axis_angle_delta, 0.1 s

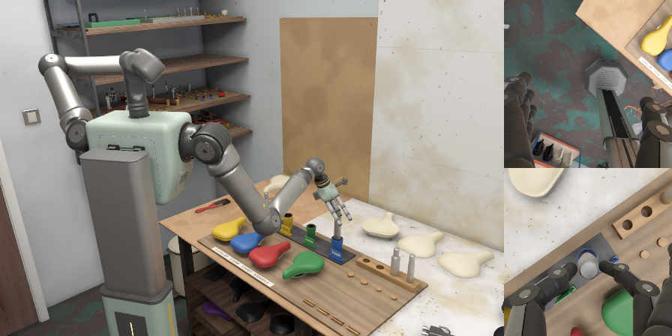R 502 -590 207, 14 -37 -92, -89 -45 4, 26, tips 0 -23 145, 23 94 135, 0 21 146, -23 98 133. L 451 262 537, 0 0 -100, 0 -100 0, 126, tips 0 76 145, 23 -74 147, 0 -74 147, -23 -74 147. Base. Camera -1139 -769 1059, 88 29 -36, 29 -95 -5

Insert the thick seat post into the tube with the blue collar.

right position: 0.0 0.0 0.0; gripper: 2.5; thumb: 0.0 0.0 0.0; index: 0.0 0.7 -0.6; middle: 0.0 0.0 0.0; ring: 0.0 0.4 -0.3
left position: 0.0 0.0 0.0
base: 0.0 0.0 0.0
